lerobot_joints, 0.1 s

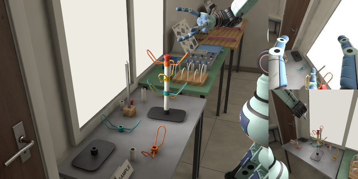R joints 50 -10 144 99 83 -47, 377 -70 560, 88 47 -7, 47 -88 -1, 142, tips 0 -82 147, 71 41 147, -71 41 147. Torso joints 305. Base. Camera 375 1170 830, 17 -89 -43, -98 -17 -4
{"j1.pos": 50.4, "j2.pos": -9.9, "j3.pos": 144.4, "j4.pos": 98.9, "j5.pos": 82.6, "j6.pos": -47.0, "grip.pos": 100, "thumb_x.pos": 0.0, "thumb_y.pos": -81.8, "thumb_z.pos": 146.7, "index_x.pos": 70.8, "index_y.pos": 40.7, "index_z.pos": 146.7, "middle_x.pos": -70.7, "middle_y.pos": 40.7, "middle_z.pos": 146.7, "t1.pos": 304.7, "forward.pos": 0.0, "left.pos": 0.0, "turn_left.pos": 0.0}

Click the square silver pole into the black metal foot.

{"j1.pos": 50.4, "j2.pos": -9.8, "j3.pos": 144.3, "j4.pos": 98.9, "j5.pos": 82.8, "j6.pos": -47.0, "grip.pos": 100, "thumb_x.pos": 0.0, "thumb_y.pos": -81.8, "thumb_z.pos": 146.7, "index_x.pos": 70.7, "index_y.pos": 40.7, "index_z.pos": 146.8, "middle_x.pos": -70.7, "middle_y.pos": 40.7, "middle_z.pos": 146.8, "t1.pos": 304.8, "forward.pos": 31.7, "left.pos": -29.5, "turn_left.pos": 0.0}
